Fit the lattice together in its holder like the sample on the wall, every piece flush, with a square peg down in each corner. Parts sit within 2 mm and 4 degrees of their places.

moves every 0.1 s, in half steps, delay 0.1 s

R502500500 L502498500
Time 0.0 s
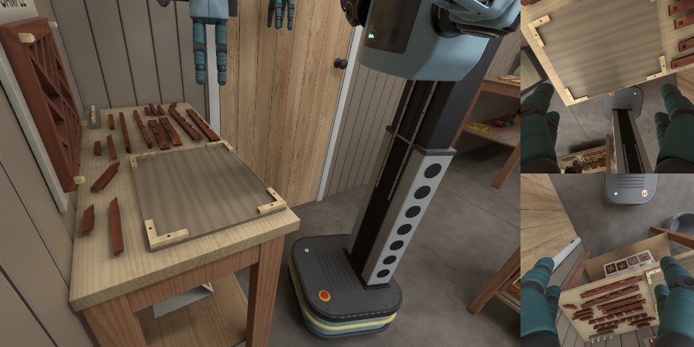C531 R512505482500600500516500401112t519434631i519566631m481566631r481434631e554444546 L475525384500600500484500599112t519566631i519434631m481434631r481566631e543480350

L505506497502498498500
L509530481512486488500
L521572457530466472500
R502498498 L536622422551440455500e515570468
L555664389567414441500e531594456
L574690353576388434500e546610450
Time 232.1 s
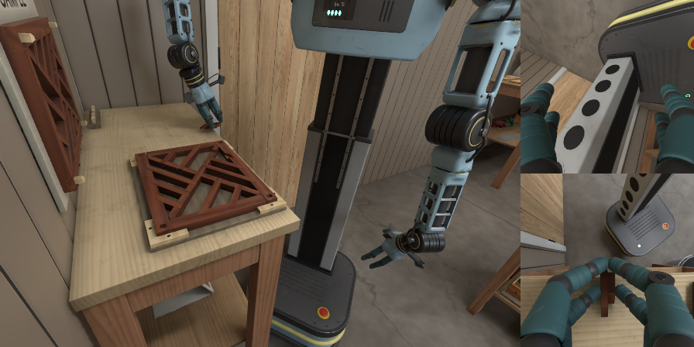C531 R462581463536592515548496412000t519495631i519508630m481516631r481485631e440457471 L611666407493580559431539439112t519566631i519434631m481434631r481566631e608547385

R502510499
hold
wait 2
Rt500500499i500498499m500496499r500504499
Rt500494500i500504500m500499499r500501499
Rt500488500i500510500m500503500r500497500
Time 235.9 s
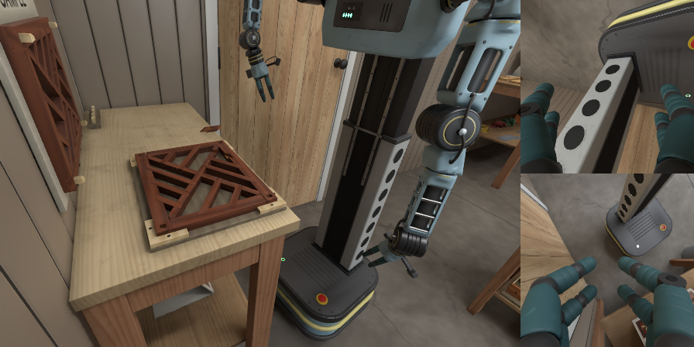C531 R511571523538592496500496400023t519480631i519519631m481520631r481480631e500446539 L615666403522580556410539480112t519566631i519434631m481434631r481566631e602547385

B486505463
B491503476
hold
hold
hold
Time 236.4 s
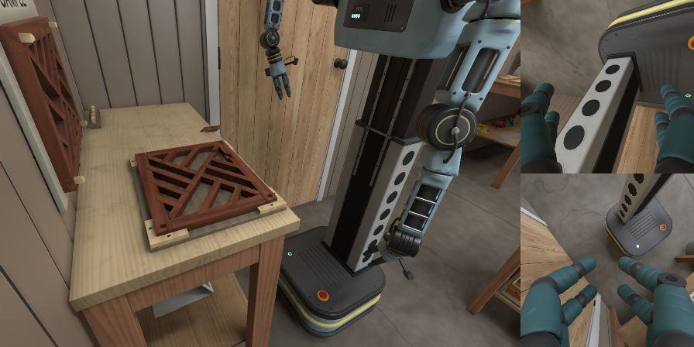C531 R527571533537592491488496401023t519480631i519519631m481520631r481480631e518446550 L616666402529580552408539491112t519566631i519434631m481434631r481566631e600547385

B500504499
B500516499
B501532499
B502545499
B503552499
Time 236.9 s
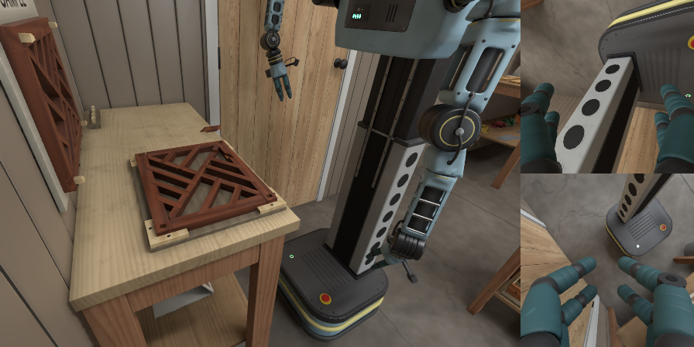C531 R529572529538592491488495401023t519480631i519519631m481520631r481480631e521446544 L618665397529580552408539491112t519566631i519434631m481434631r481566631e603547379

B503551499
B502544499
B501530499
B501513500
hold
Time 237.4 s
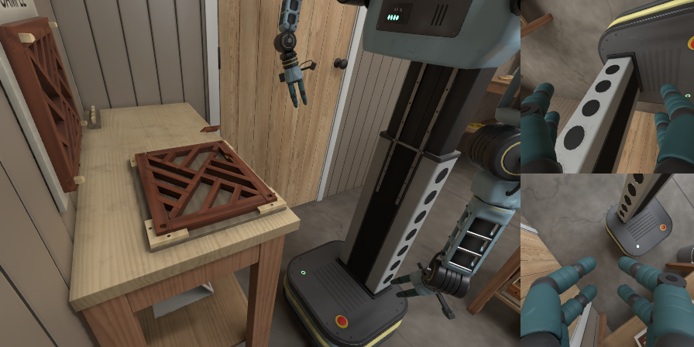C531 R541571505537592492487497401023t519480631i519519631m481520631r481480631e531446524 L629666374529580553408539492112t519566631i519434631m481434631r481566631e613547358

hold
hold
hold
hold
hold
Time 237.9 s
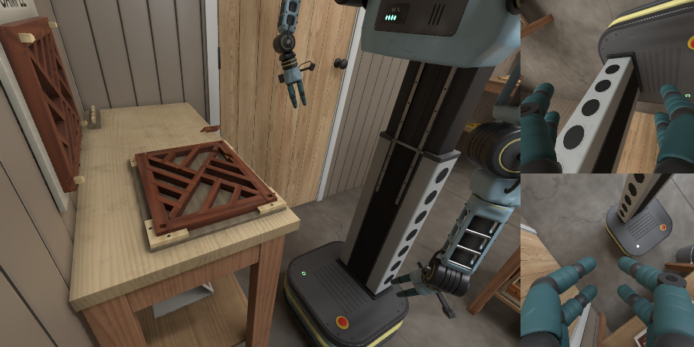C531 R540572507538592491487496401023t519480631i519519631m481520631r481480631e531446523 L628666375529580552408539491112t519566631i519434631m481434631r481566631e613547358

hold
hold
R493490496493492508500t500498500i500502500m500501500r500499500
R483478489488484518500
R465474481479468534500t500499500
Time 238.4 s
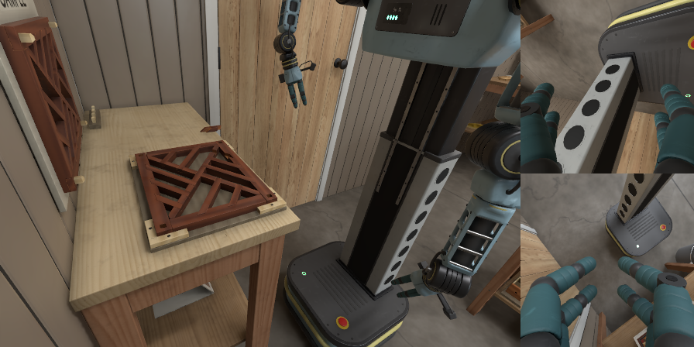C531 R540571506537592491488495401023t519480631i519520631m481520631r481480631e532446523 L629666374529580552408539491112t519566631i519434631m481434631r481566631e613547358

R449480472471454550500
R436492468469444561500
R429502466470438568500
R426508465475438571500
R426512465480438575500
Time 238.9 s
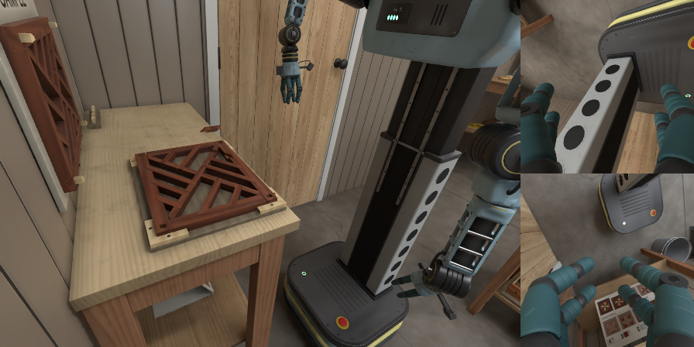C531 R529568501509598481524479405026t519479631i519521631m481521631r481479631e541441525 L629666374529580552408539491112t519566631i519434631m481434631r481566631e613547358

R424512464486438577500
R425514462489440578500
R425516462495442581500
R426518465501444582500
R427518467508448586500
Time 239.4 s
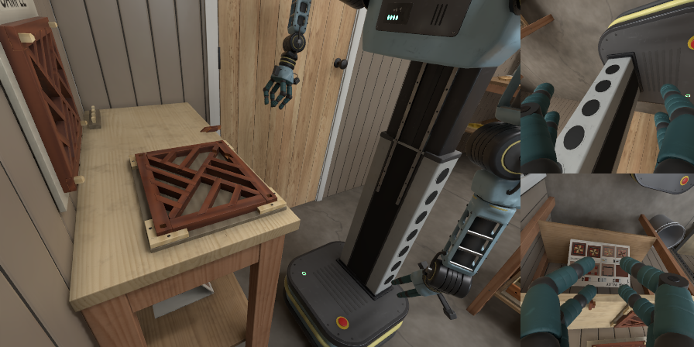C531 R512571493470589465570496429026t519479631i519521631m481521631r481479631e539448528 L629666374529580552408539491112t519566631i519434631m481434631r481566631e613547358

R427520467512452586500
R428522465516456588500
R427524463520460590500
R427526463524466590500
R425526462528470592500
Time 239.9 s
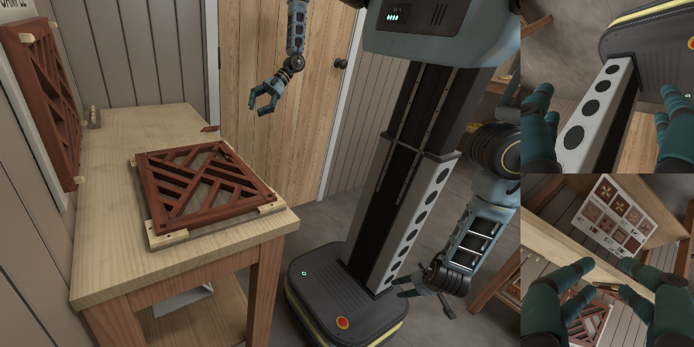C531 R494575485434560454575553461026t519479631i519521631m481521631r481479631e531472532 L629666374529580552408539491112t519566631i519434631m481434631r481566631e613547358

R425528462530476591500
R426530460532480592500
R426536460535488591500
R430542462535492587500
R442546469529498573500
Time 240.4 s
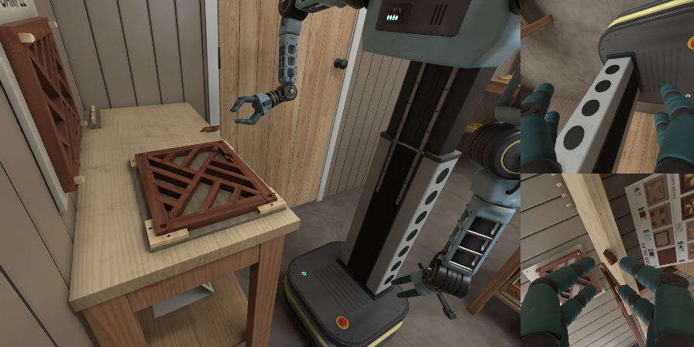C531 R479580479417524450536592485026t519479631i519521631m481521631r481479631e527494528 L629666374529580552408539491112t519566631i519434631m481434631r481566631e613547358

R460546476522502553500
R478532486512504532500
hold
hold
hold
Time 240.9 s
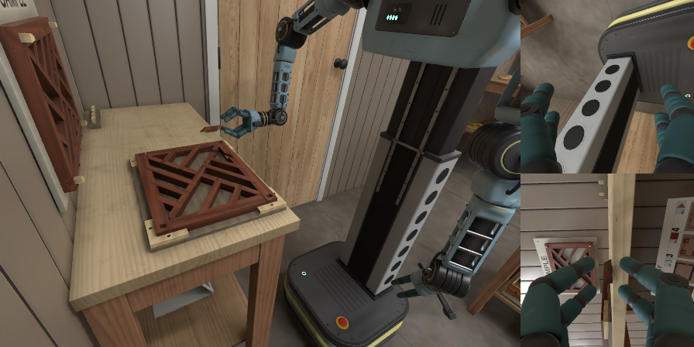C531 R470587474413500451500600499026t519479631i519521631m481521631r481479631e526513519 L629666374529580552408539491112t519566631i519434631m481434631r481566631e613547358

hold
R491500488
R478500481503498499500
R471498478
R474498481
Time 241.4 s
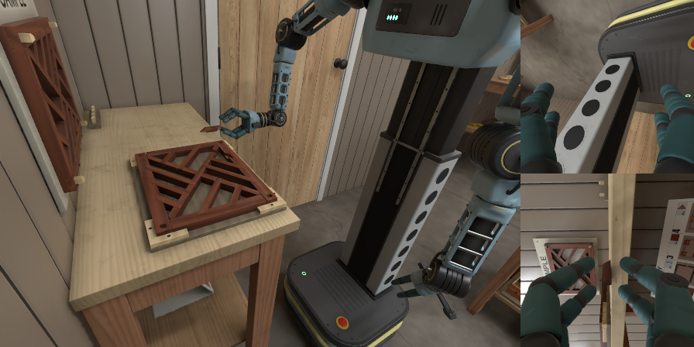C531 R469587473413500451500600500026t519479631i519521631m481521631r481479631e526514518 L629666374529580552408539491112t519566631i519434631m481434631r481566631e613547358

R478498486500500500500
R485498490t500506500i500494500m500495500r500506500
R492498493
Rt500506500m500495500
Rt500506500i500494500m500495500r500506500
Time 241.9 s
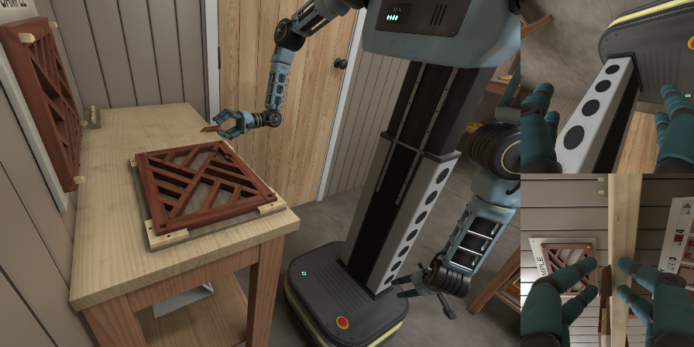C531 R464587470413500451500600500019t519483631i519518631m481518631r481482631e525514517 L629666374529580552408539491112t519566631i519434631m481434631r481566631e613547358

Rt500506500i500494500m500495500r500506500
Rt500506500i500494500m500495500r500506500
Rt500506500i500494500m500499500r500501500
Rt500506499i500494499r500500499
R503498499504500502500t500504500i500494500m500500499
